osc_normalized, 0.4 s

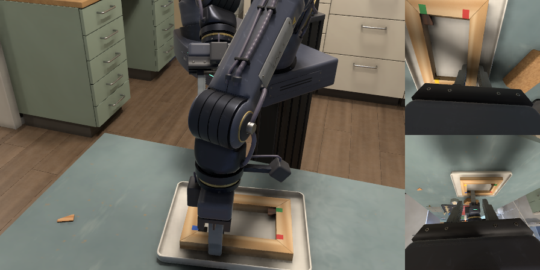R 374 380 955, 36 55 -75, -84 55 0, 46. L 482 538 820, 1 0 -100, 65 76 1, 25. Camera 761 927 1316, -46 -71 -53, -84 54 0

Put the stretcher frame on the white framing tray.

[0.000, 0.000, 0.000, 0.000, 0.000, 0.000, 0.16, 0.000, 0.000, 0.000, 0.000, 0.000, 0.000, 0.16]
